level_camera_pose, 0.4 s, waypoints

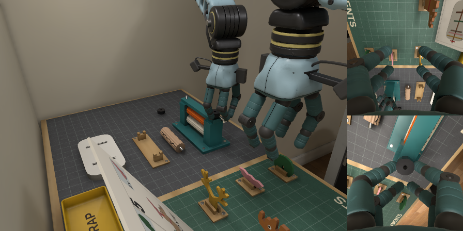R 112 301 582, 0 100 0, 59 0 81, 22, tips 19 -19 131, 19 19 131, -19 11 129, -19 -10 129. L 152 220 333, 0 100 0, -89 0 -46, 39, tips 18 28 131, 19 -27 131, -19 -28 131, -19 28 131. Base. Camera 411, -1 46 89, 100 3 0
R528575395500600500559500581022t500500500i500500500m500500500r500500500 L538555333500600500411500454039t500500500i500500500m500500500r500500500 B500500500

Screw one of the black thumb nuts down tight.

R524575394500600500600499493007t500506498i500490497r500499500 L538555333501600500411500454039
